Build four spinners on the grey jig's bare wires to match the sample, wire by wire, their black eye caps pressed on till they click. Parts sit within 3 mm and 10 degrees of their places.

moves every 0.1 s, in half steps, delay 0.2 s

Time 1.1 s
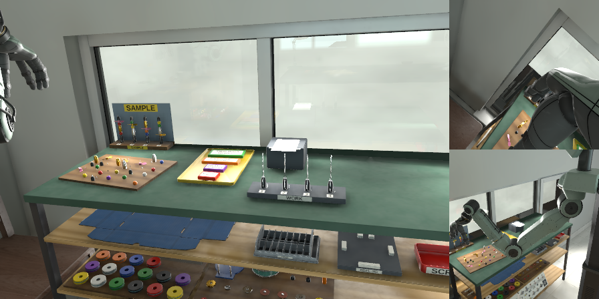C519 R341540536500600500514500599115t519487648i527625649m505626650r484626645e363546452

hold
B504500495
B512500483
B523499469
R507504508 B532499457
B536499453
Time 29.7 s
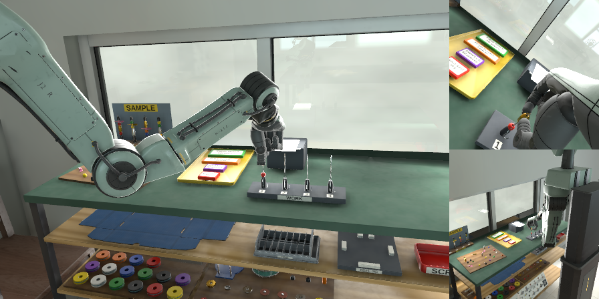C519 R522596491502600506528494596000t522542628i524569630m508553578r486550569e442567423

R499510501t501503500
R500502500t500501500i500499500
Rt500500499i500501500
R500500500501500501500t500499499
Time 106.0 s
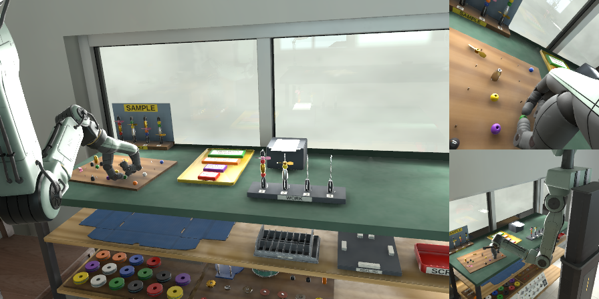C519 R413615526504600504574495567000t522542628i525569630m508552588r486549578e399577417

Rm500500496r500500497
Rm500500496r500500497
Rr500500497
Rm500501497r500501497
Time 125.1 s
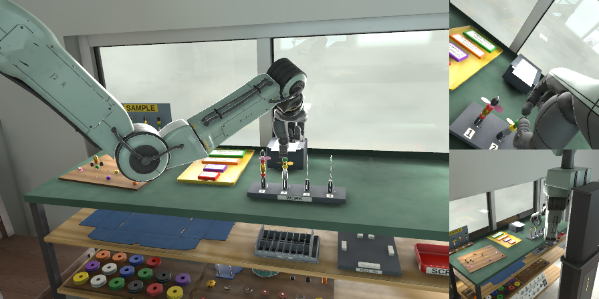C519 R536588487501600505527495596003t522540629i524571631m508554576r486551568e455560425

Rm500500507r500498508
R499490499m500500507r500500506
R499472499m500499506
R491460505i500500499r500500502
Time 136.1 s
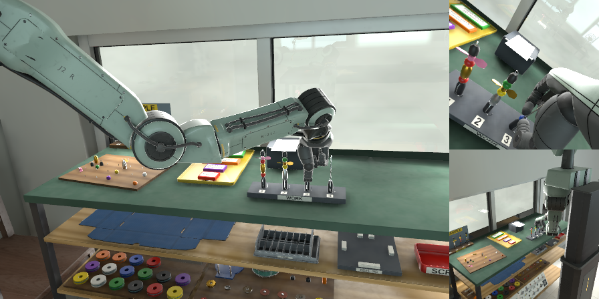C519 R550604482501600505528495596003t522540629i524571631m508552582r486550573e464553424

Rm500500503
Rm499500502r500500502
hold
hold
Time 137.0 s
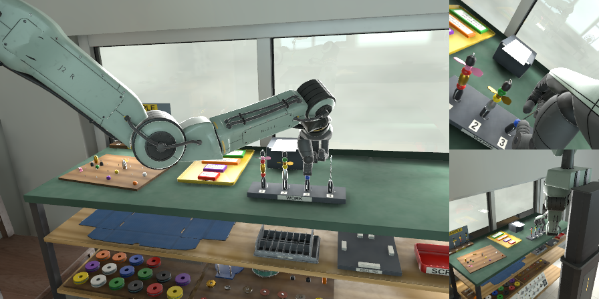C519 R550596482501600505528495596006t522538628i524574631m508552589r486548579e464553424

R476440506
R445462514
R415480522
R399492526
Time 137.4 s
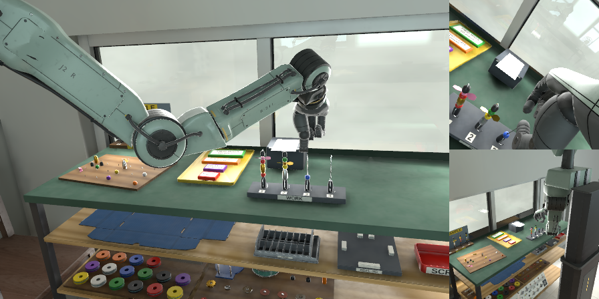C519 R544582484502600505528495596006t522538628i524574631m508552590r486548579e462554425

R395500527
R397502526
R397502526
R394502525
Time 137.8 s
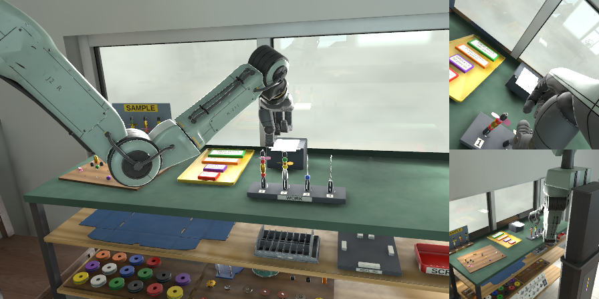C519 R522581489502600505528494596006t522538628i524574631m508552590r486548579e447564425

R394502525
R397502526
R397502526
R397502526
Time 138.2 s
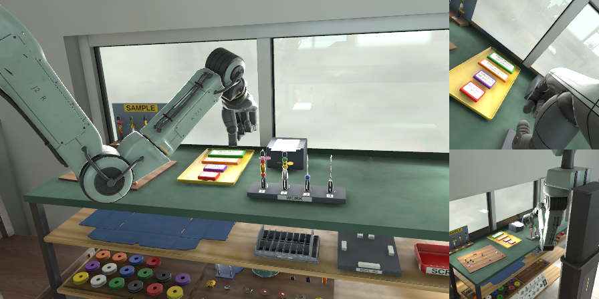C519 R498581495502600505528494596006t522538628i524574631m508552590r486548579e432571424

R397502526
R397508526
R399516526
R401526524
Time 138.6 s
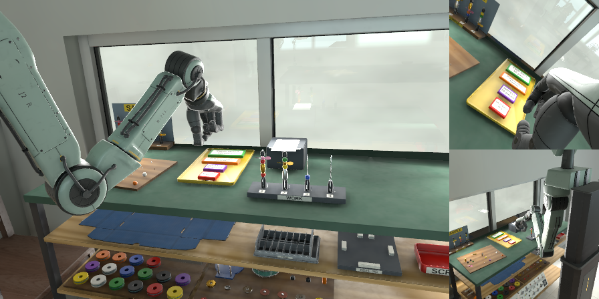C519 R472582502502600505528495596006t522538628i524574631m508552590r486548579e418575420

R402534523
R404538525
R405540523
R407542522
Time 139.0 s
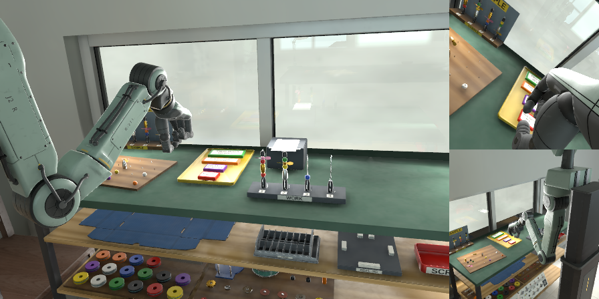C519 R453589506502600505528495596006t522538628i524574631m508552590r486548579e406577413

R408542523
R412546522
R423548518
R451544512
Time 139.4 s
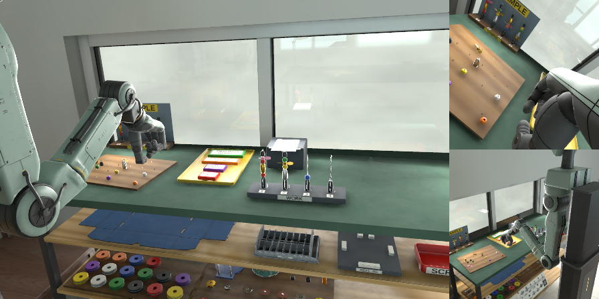C519 R432598511502600505528495596006t522538628i524574631m508552590r486548579e401578405

R477538504
R493522501
hold
R500500500
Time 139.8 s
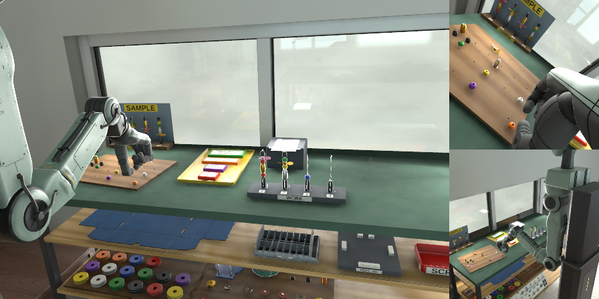C519 R425606513502600505528495596006t522538628i524574631m508552590r486548579e400578401

hold
R500504500
R499520501
R497538503
R497538503
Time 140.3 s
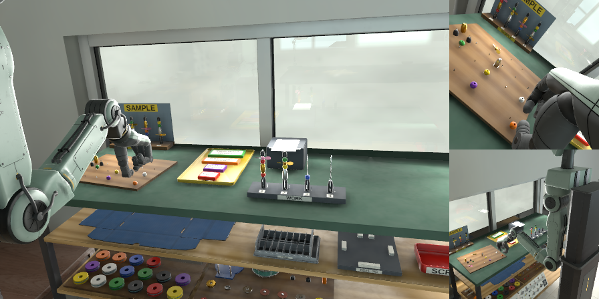C519 R425607513501600505528495596006t522538628i524574631m508552590r486548579e399578400

R500526500
R500514500
R499508499
hold
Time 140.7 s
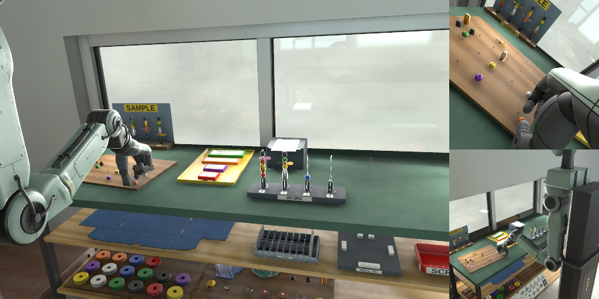C519 R425614513501600505528495596006t522538628i524574631m508552590r486548579e399578399

hold
hold
Rt500503500i500496499
Rt500504500i501494499
Rt500504500
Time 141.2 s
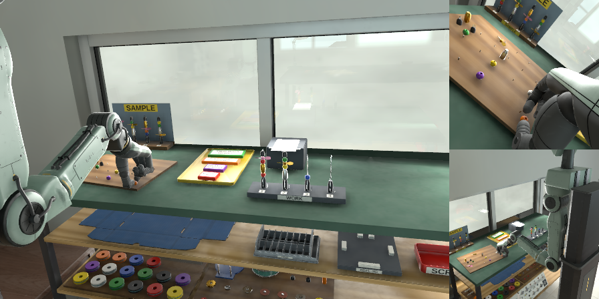C519 R425615513501600505528495596003t522539628i524573631m508552590r486548579e399577399

Rt500503500i500495500
Rt500503500i500496500
Rt500499500i500499500
R500502500500498500500t501501498i501498498m500500497r500500498
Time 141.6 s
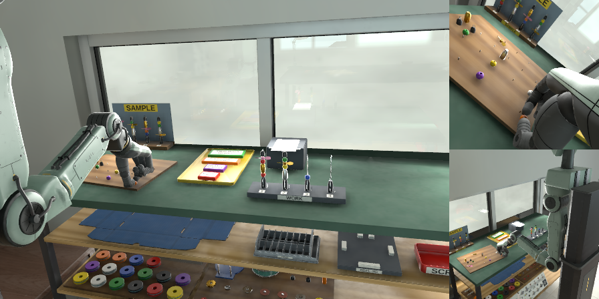C519 R425615513501600505528495596000t522542629i524569631m508552590r486548579e399577399

Rm500500496r500500496
R500500500t500504499i500497499
Rm500500496r500500497
Ri500497499m500500496r500500497
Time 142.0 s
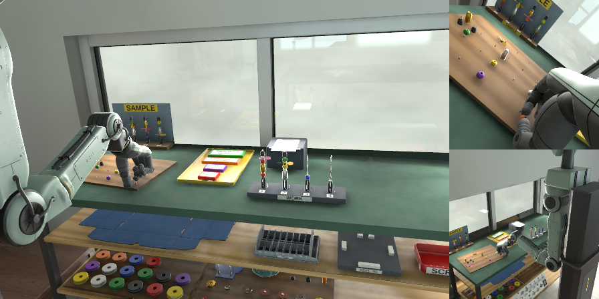C519 R425615513501600505527495596000t522541628i525568630m508552586r487549576e399577399

Rr500501497
Rm500501497
R500490500
R500474500t501503498r500501499
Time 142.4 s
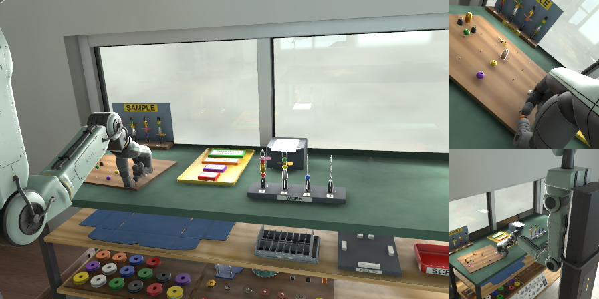C519 R425615513501600505527495596000t522542629i524568631m508552582r486549573e399577399

R507454499
R516436497
R536430492
R565436485
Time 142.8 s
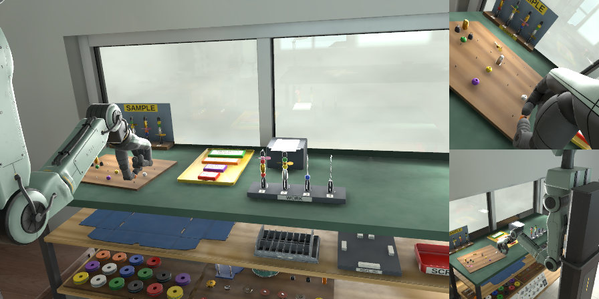C519 R426605513501600506527494596000t522542629i524568631m508553581r486550572e399578401

R585446480
R592454479
R593460478
R595462477
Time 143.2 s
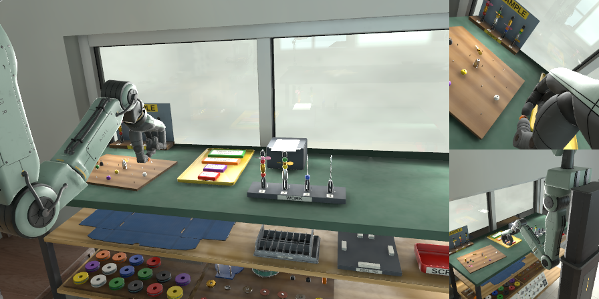C519 R446592508501600506527494596000t522542629i524568631m508553581r486550572e403578409

R595460477
R595460477
R595462477
R595462477
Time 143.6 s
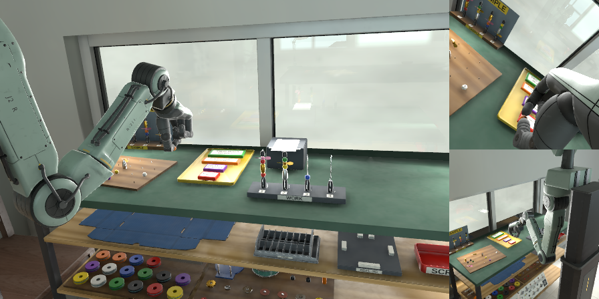C519 R464584504501600506527494596000t522542629i524568631m508553581r486550572e412576417

R595466477
R596474475
R599486476
R602496476
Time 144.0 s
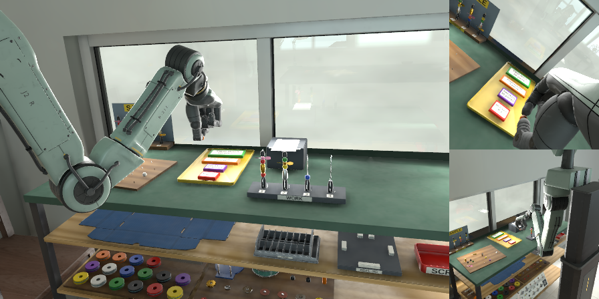C519 R486576498501600506527495596000t522542629i524568631m508553581r486550572e427572424

R602502476
R601506474
R599508476
R599510476
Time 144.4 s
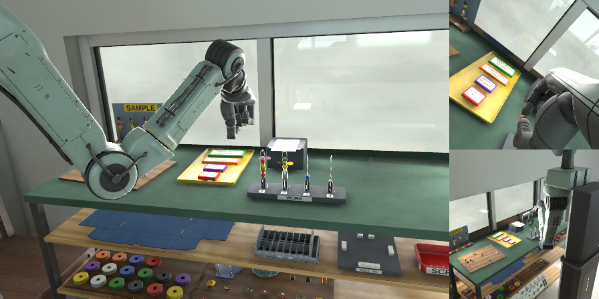C519 R509577493500600505527495596000t522542629i524568631m508553581r486550572e441567426

R599510476
R599510476
R598510477
R595512477
